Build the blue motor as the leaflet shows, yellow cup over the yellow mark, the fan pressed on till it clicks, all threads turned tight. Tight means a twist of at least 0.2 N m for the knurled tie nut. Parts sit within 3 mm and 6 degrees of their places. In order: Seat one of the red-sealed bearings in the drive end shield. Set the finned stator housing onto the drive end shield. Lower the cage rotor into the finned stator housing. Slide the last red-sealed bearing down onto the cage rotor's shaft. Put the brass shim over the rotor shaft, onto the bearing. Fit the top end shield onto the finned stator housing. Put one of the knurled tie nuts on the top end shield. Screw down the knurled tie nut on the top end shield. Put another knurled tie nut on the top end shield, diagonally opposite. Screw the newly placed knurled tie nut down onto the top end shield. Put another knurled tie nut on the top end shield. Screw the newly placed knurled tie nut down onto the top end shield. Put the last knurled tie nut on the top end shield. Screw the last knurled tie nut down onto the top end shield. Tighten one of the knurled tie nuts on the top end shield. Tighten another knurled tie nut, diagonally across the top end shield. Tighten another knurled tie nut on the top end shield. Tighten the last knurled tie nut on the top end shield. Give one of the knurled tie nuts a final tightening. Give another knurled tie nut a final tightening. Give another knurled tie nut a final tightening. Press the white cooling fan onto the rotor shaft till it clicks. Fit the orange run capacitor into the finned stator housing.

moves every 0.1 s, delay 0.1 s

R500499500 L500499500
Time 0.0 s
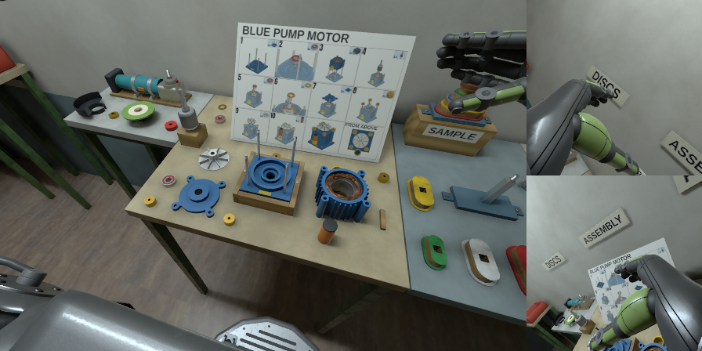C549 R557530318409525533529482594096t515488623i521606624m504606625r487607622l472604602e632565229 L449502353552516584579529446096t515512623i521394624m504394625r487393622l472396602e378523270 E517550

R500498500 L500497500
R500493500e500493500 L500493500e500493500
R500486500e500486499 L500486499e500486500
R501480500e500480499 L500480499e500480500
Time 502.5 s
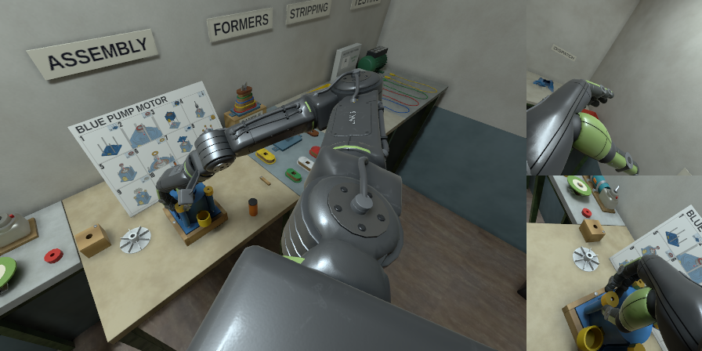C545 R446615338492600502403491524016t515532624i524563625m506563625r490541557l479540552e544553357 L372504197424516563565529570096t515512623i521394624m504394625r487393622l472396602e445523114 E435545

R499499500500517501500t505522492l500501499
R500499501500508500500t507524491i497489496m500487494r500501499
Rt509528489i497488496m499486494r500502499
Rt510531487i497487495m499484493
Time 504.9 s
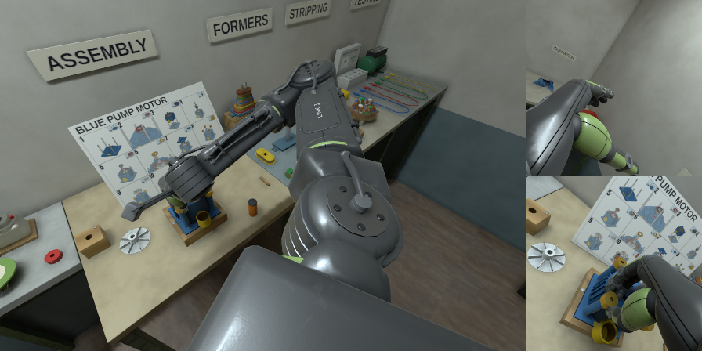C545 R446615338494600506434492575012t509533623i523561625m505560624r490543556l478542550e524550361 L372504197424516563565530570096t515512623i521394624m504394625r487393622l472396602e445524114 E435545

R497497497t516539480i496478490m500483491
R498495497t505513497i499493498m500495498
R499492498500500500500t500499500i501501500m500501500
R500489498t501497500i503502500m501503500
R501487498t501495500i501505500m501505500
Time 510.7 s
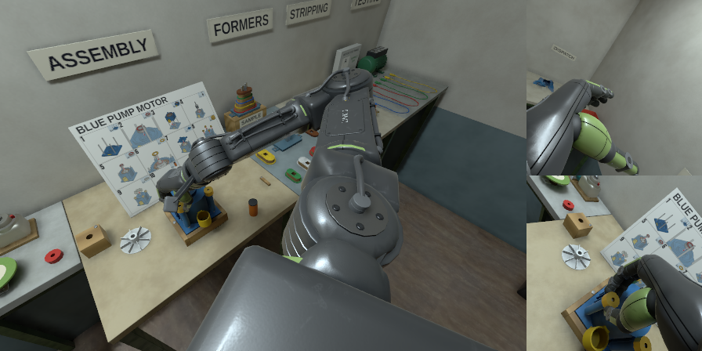C545 R446615338492600504411492546015t511532623i524561625m507563625r490541557l478541551e539552359 L372505197424517563565529570096t515512623i521394624m504394625r487393622l472396602e445523114 E435545

R500498500t508530488m498484493r500502499e490495503 Le500500501
R500498501500502500500
Rt511530488i497486495
hold
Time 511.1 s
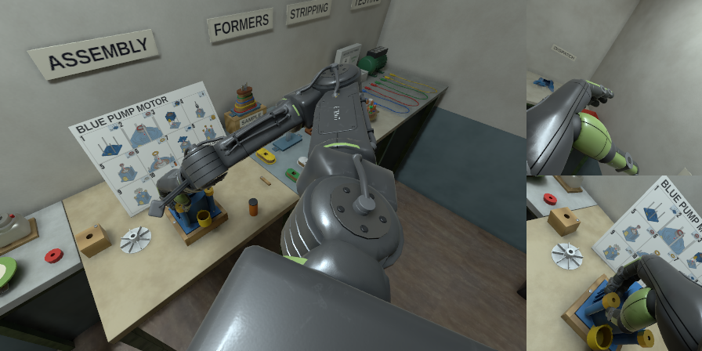C545 R446615338493600504415491552014t509532623i524560624m505563625r490543556l478542551e536551360 L372504197424517563565529570096t515512623i521394624m504394625r487393622l472396602e445523114 E435545

R500498500500503500500t513539480i496481492m500480490
R500498499500507500500t513541478i496480491m500479489
R500499499500510500500t513543476i495477490m500477488
R499498499500512500500t514543477
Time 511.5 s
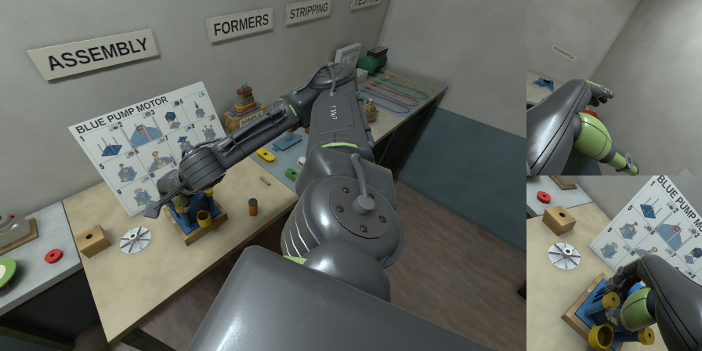C545 R446615338493600505419492558012t510533623i526559625m502560624r490543556l478542551e534551360 L372504197424517563565529570096t515512623i521394624m504394625r487393622l472396602e445523114 E435545

R498498498500512500500
R496498496500511500500i491476489
R496498496500508500500
Rt515542476i491476488
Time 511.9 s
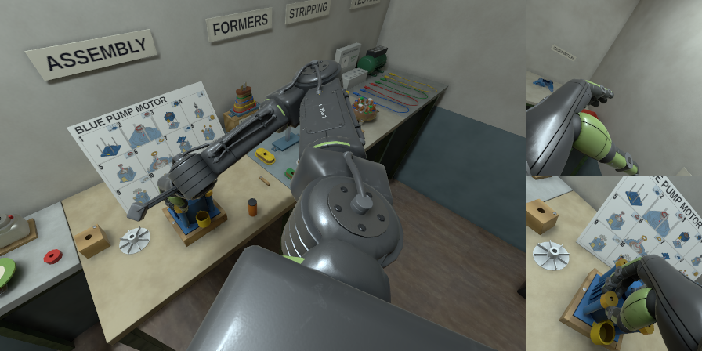C545 R445615338494600506430492571012t509533623i527559625m507561625r490543556l478542551e527550361 L372504197424516563565530570096t515512623i521394624m504394625r487393622l472396602e445523113 E435545

hold
R498498496499500501500t518543476
hold
hold
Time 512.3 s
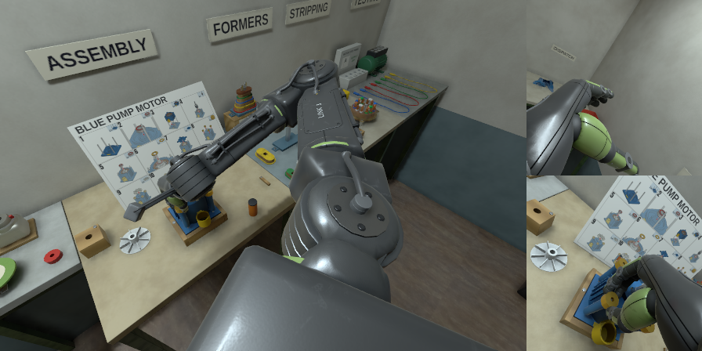C545 R445615338494600507432491573012t509533623i526559625m507562625r490543556l478542551e525550361 L372504197424517563565530570096t515512623i521394624m504394625r487393622l472396602e445523113 E435545

R497499496499503500500t519549468i493471484m498474485
R497498496499506500500t520550466i493470483m498473484
R497498497500508500500
R497499497500509500500t522550466
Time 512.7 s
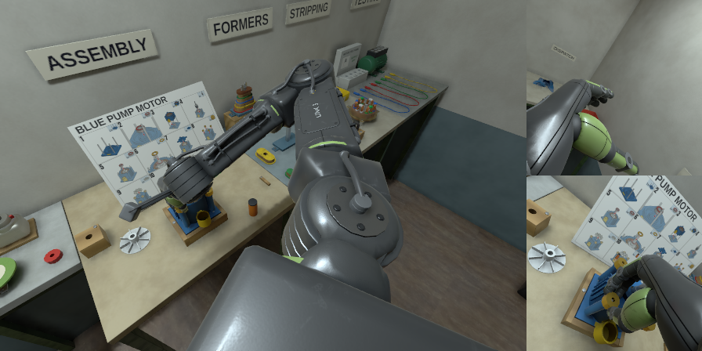C545 R445615338495600507437491578012t506533623i525558625m505561625r490543556l478542551e522549361 L372504197424517563565529570096t515512623i521394624m504394625r487393622l472396602e445523114 E435545

R498498497499509500500t524550465i494471484
R498498498499508500500
hold
R498498498500502500500
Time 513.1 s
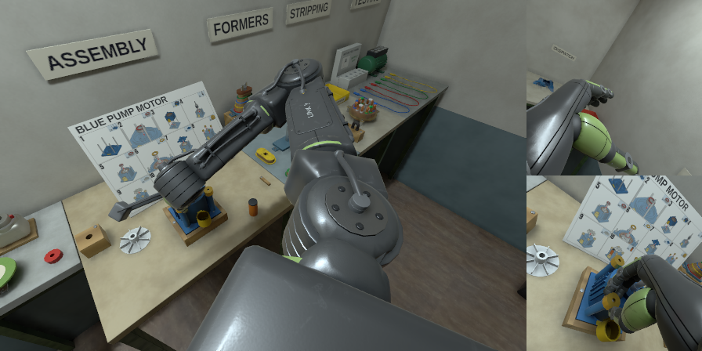C545 R445615338495600507445492583011t505533623i525558625m505562625r490543556l478542551e518549361 L372504197424517563565529570096t515512623i521394624m504394625r487393622l472396602e445523114 E435545

hold
hold
R499497498t515529488i496485493m500485493
R499495498t499500500i500499500m500499500
R500492499t500498500i500502500m500502500
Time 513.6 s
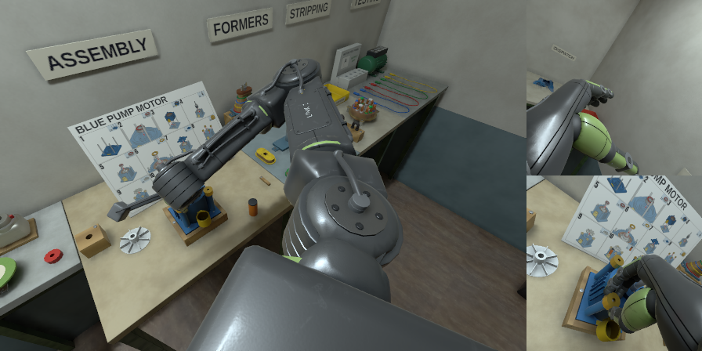C545 R445615338495600507446491584011t505533622i525558625m505562625r490543556l478542551e517549361 L372504197424517563565529570096t515512623i521394624m504394625r487393622l472396602e445523114 E435545

R501489499t501496500i500504500m500504500
R502488499t504490500i500511500m500510499r500499502l500499501e503492500
R503490500t508490501i499511500m501509500r500497503l501497503e502493499
R502493501t508494501i499508500m501504500r500498506l500499504e502497499
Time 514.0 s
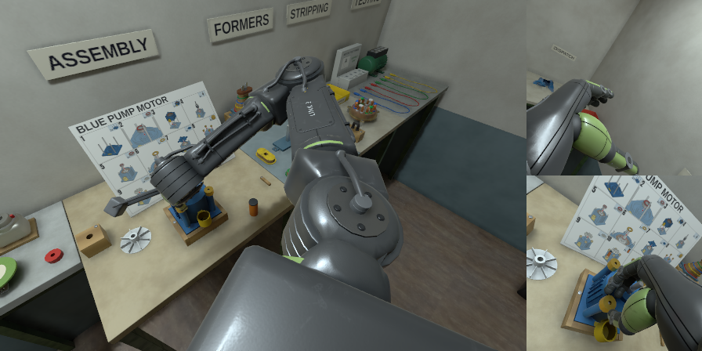C545 R445612338495600507446491584021t505528623i525563625m505567625r490543556l478542551e519548361 L372504197424517563565529570096t515512623i521394624m504394625r487393622l472396602e445523114 E435545

R502496501501499499500t506499501r500499504l500499503
Rt503502501m501498500r500500503l501499506
R501498500500500500500t502501501r500501504
hold
